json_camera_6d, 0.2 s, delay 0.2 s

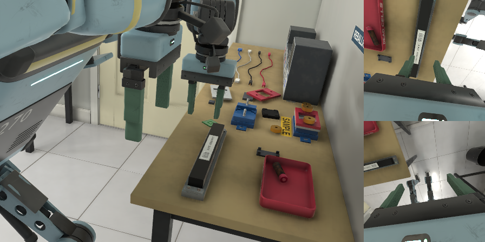R -46 -10 507, -9 90 43, -26 39 -88, 110. L 50 -24 812, -9 90 42, -96 -18 20, 49. Base. Camera 446, 9 -90 -42
{"right": {"position": [-0.046, -0.010, 0.507], "rotation": [0.962, 0.192, -0.193, -0.256, 0.391, -0.884], "gripper": 0.110}, "left": {"position": [0.050, -0.024, 0.812], "rotation": [-0.256, 0.391, -0.884, -0.963, -0.184, 0.198], "gripper": 0.049}, "base": [0.000, 0.000, 0.000]}

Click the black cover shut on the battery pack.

{"done": true}
